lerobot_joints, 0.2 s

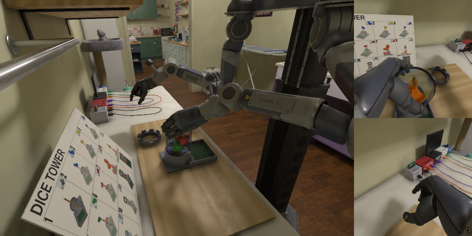R joints 28 13 -18 103 -8 -65 67, 563 -314 173, 56 28 -78, 47 -88 2, 34, tips 15 13 124, 15 81 126, 6 43 74, -10 40 66, -21 39 59. L joints 53 58 -111 113 14 -41 101, 446 -1 166, 5 -65 -76, -100 -2 -5, 96, tips 14 13 122, 21 -104 125, 4 -98 126, -12 -96 122, -28 -95 107. Torso joints 631. Base. Camera 628 560 502, -27 -85 -46, -95 32 -4
{"right_j1.pos": 28.1, "right_j2.pos": 13.4, "right_j3.pos": -17.8, "right_j4.pos": 103.1, "right_j5.pos": -7.7, "right_j6.pos": -64.7, "right_j7.pos": 66.7, "right_grip.pos": 36, "right_thumb_x.pos": 14.6, "right_thumb_y.pos": 12.9, "right_thumb_z.pos": 124.4, "right_index_x.pos": 14.7, "right_index_y.pos": 81.2, "right_index_z.pos": 125.9, "right_middle_x.pos": 6.4, "right_middle_y.pos": 43.4, "right_middle_z.pos": 74.1, "right_ring_x.pos": -9.7, "right_ring_y.pos": 40.1, "right_ring_z.pos": 65.7, "right_little_x.pos": -21.4, "right_little_y.pos": 38.8, "right_little_z.pos": 59.4, "left_j1.pos": 53.0, "left_j2.pos": 57.7, "left_j3.pos": -111.1, "left_j4.pos": 113.0, "left_j5.pos": 14.4, "left_j6.pos": -40.9, "left_j7.pos": 100.5, "left_grip.pos": 100, "left_thumb_x.pos": 14.5, "left_thumb_y.pos": 12.6, "left_thumb_z.pos": 122.2, "left_index_x.pos": 21.5, "left_index_y.pos": -104.2, "left_index_z.pos": 124.8, "left_middle_x.pos": 4.2, "left_middle_y.pos": -98.0, "left_middle_z.pos": 125.7, "left_ring_x.pos": -12.2, "left_ring_y.pos": -95.5, "left_ring_z.pos": 121.9, "left_little_x.pos": -27.9, "left_little_y.pos": -95.4, "left_little_z.pos": 106.9, "t1.pos": 631.1, "forward.pos": 0.0, "left.pos": 0.0, "turn_left.pos": 0.0}

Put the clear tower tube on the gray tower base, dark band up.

{"right_j1.pos": 28.1, "right_j2.pos": 13.4, "right_j3.pos": -17.8, "right_j4.pos": 103.2, "right_j5.pos": -7.7, "right_j6.pos": -64.7, "right_j7.pos": 66.6, "right_grip.pos": 36, "right_thumb_x.pos": 14.4, "right_thumb_y.pos": 12.6, "right_thumb_z.pos": 124.4, "right_index_x.pos": 14.7, "right_index_y.pos": 81.1, "right_index_z.pos": 125.9, "right_middle_x.pos": 6.4, "right_middle_y.pos": 43.4, "right_middle_z.pos": 74.2, "right_ring_x.pos": -9.7, "right_ring_y.pos": 40.1, "right_ring_z.pos": 65.6, "right_little_x.pos": -21.2, "right_little_y.pos": 38.9, "right_little_z.pos": 58.5, "left_j1.pos": 51.4, "left_j2.pos": 59.4, "left_j3.pos": -110.1, "left_j4.pos": 111.9, "left_j5.pos": 18.5, "left_j6.pos": -40.8, "left_j7.pos": 100.4, "left_grip.pos": 87, "left_thumb_x.pos": 15.1, "left_thumb_y.pos": 1.0, "left_thumb_z.pos": 124.9, "left_index_x.pos": 20.6, "left_index_y.pos": -94.7, "left_index_z.pos": 127.6, "left_middle_x.pos": 4.1, "left_middle_y.pos": -88.9, "left_middle_z.pos": 125.6, "left_ring_x.pos": -11.7, "left_ring_y.pos": -94.3, "left_ring_z.pos": 122.2, "left_little_x.pos": -28.2, "left_little_y.pos": -97.5, "left_little_z.pos": 106.1, "t1.pos": 631.1, "forward.pos": 0.0, "left.pos": 0.0, "turn_left.pos": 0.0}
